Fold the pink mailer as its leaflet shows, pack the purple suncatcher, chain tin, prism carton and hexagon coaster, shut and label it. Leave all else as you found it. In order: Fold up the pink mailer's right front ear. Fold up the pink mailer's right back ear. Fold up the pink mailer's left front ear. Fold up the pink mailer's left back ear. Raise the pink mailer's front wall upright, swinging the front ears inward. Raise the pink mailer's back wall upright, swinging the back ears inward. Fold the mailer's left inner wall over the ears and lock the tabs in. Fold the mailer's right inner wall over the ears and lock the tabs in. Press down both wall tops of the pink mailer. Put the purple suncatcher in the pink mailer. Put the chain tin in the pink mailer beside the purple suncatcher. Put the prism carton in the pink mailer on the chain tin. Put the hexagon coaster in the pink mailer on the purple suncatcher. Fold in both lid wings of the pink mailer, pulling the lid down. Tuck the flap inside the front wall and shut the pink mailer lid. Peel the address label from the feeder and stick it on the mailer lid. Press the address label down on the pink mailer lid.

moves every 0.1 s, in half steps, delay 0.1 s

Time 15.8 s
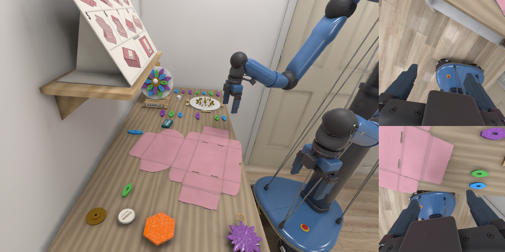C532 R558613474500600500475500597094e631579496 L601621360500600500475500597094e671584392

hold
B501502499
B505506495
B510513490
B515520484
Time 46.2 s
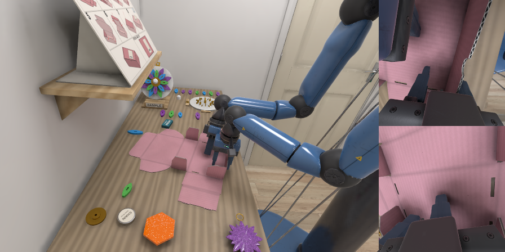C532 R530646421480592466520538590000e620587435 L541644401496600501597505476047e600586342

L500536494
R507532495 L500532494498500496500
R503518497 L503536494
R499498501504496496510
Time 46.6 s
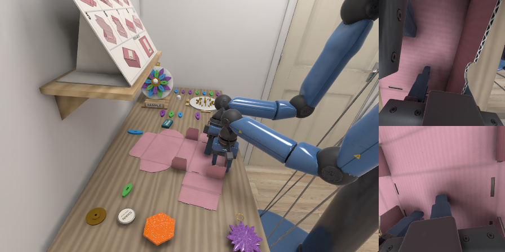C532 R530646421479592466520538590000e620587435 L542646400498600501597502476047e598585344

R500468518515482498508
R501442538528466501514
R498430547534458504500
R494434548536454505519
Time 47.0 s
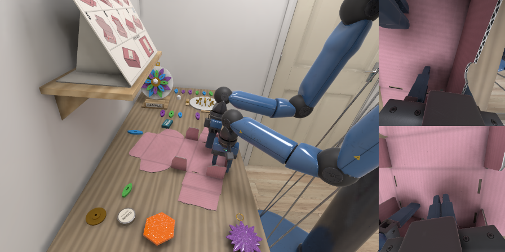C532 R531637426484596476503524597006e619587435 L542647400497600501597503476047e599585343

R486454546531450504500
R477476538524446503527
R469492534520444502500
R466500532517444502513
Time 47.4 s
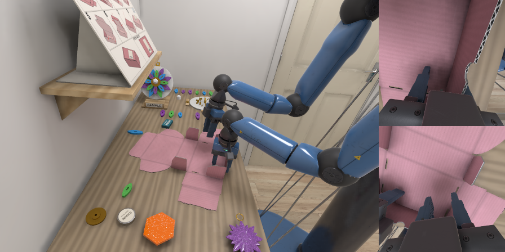C532 R528627435486599491465503594037e615586435 L542647400497600501597503476047e599585343

R465502530517442502500
R468502530517442502512
R466502529516442503500
R465504530516444503513
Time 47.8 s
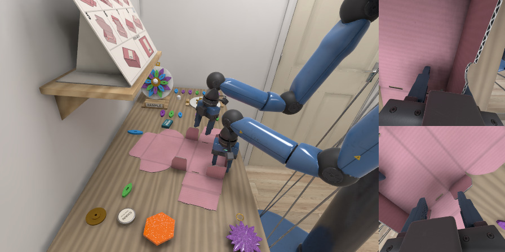C532 R521627442486599499425490565062e607584436 L542647400497600501597503476047e599585343

R465502530517444502500
R465506527516446501505
R463522523511456502500
R467538519507470501500
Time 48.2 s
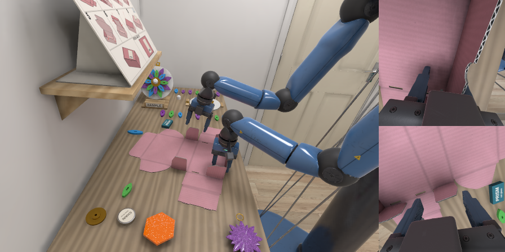C532 R515629448484599504406483530079e602582437 L542647400497600501597503476047e599585343

R479528511504486501500
R490512505
R494504500500500500500
hold
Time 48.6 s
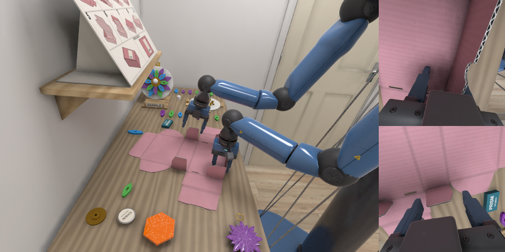C532 R513632449483598504405482524079e601581438 L542647400497600501597503476047e599585343

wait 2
R493506502
R492506503
hold
R493504502
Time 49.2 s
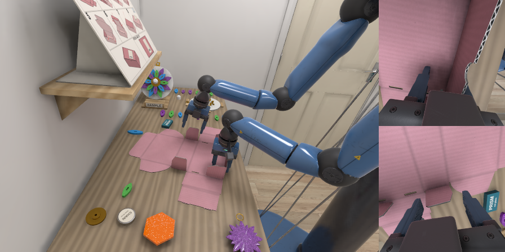C532 R512632449483598504405482524079e601581438 L542647400497600501597503476047e599585343

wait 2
R497532500498500490500
R500556500495500482500
R504552498496500483500
R511532497498500490500
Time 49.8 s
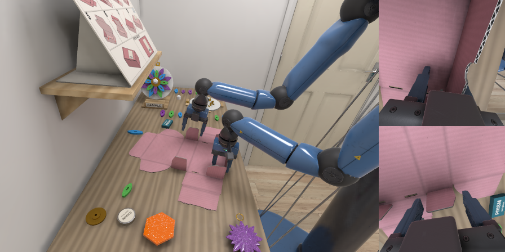C532 R513637449489599503404489524079e598580438 L542647400497600501597504476047e599585343

R514510496 L503534494
R514492496
R515482495500500497500
R522480496
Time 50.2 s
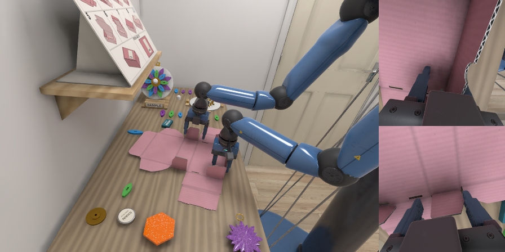C532 R516639448492600502403492524080e599580438 L542647400497600501597503476046e599585343

R531480493
R538480491498498493500
R545486489497498489500
R548492489496500486500
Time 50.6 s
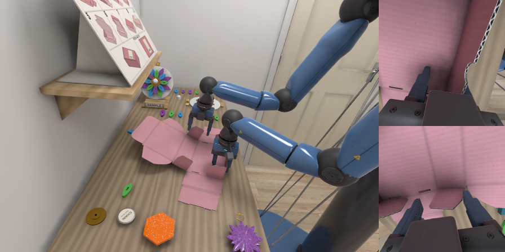C532 R521633447492600502403492524081e604582437 L542647400497600501597503476046e599585343

R550500489498500485500
R548506489496500483500
R542514489496500483500
R536518492496500483500
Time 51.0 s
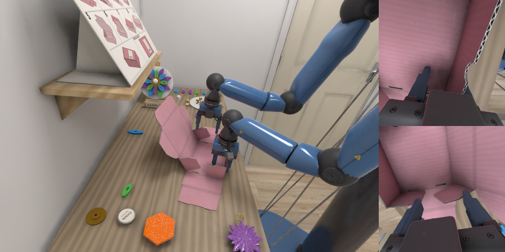C532 R531629444499600500403499524080e610584436 L542647400497600501597503476047e599585343

R531520493496500486500
R522520496497500489500
R513518498
hold
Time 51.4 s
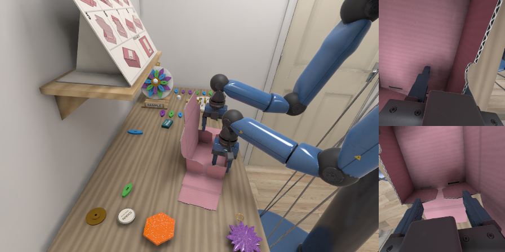C532 R538630443503600499403504524079e613585436 L542647400497600501597504476047e599585343

hold
hold
R499514499
R501514499
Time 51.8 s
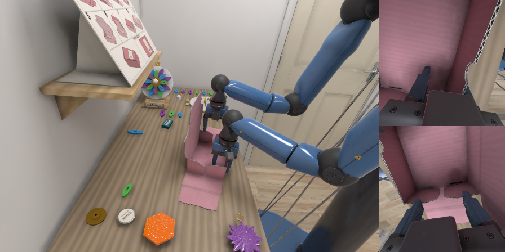C532 R538630443504600499403504524079e613585436 L542647400497600501597504476047e599585343

R501516499500500500500
R499518499502500504500
R499520499500500503500
R501526499
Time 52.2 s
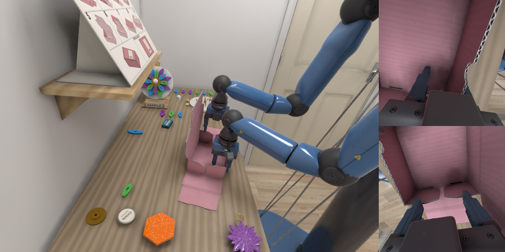C532 R538630443501600500403501524079e615586436 L542647400497600501597503476046e599585343

R503530500
R506534500 L501532496
R506536500 L499518499497500492500
L494496500497500495500
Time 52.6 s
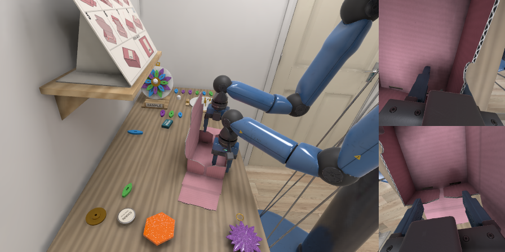C532 R538631443500600500403500524078e615586436 L542647400497600501597503476047e599585344

L493458502500500500500
L493420502503498508500
R506534500500500497500 L496408496503494511500
L492414488503488511503
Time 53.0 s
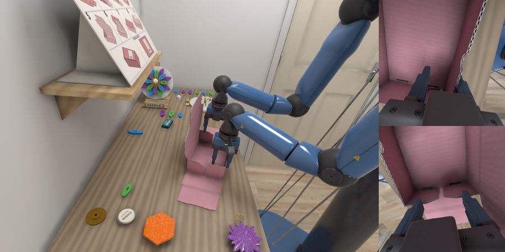C532 R538631442500600500403500524078e616586435 L541638400494600502597506476047e600586343

L482444473505470507500
L471476458504454501505
L469494451506446500500
L468498449507444498500
